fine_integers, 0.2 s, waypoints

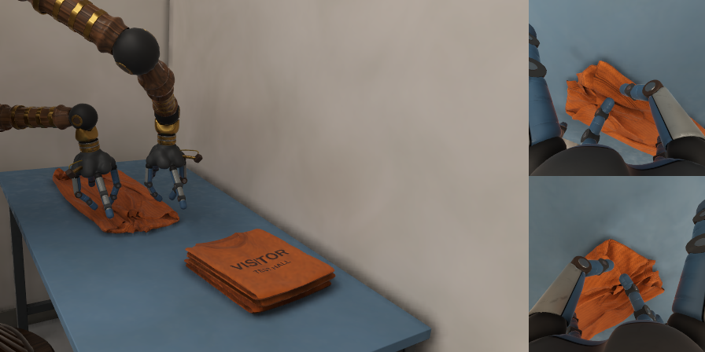R 591 -296 897, 0 0 -100, -98 18 0, 22, tips 0 -21 179, 145 0 158, 0 20 179, -147 0 157. L 401 -221 884, 16 -4 -99, -95 25 -17, 22, tips 0 21 179, 146 0 157, 0 -20 179, -146 0 157. Base. Camera -290 -1683 1489, 66 69 -30, 74 -67 7
59093,-29573,89706,-20140,24053,39,2192,0,-2123,17950,14519,2,15818,-28,2029,17887,-14674,3,15685,40085,-22087,88376,-18509,23985,-1947,2162,0,2098,17888,14594,0,15740,10,-2024,17878,-14562,1,15731,0,0,0

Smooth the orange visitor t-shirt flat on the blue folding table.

59199,-29704,89159,-20142,24050,19,2252,0,-2103,17936,14563,2,15778,-26,2116,17916,-14625,3,15695,40629,-22887,87697,-18757,23643,-2118,2165,0,2121,17894,14587,0,15748,9,-2107,17878,-14570,1,15722,-4,-3,-2
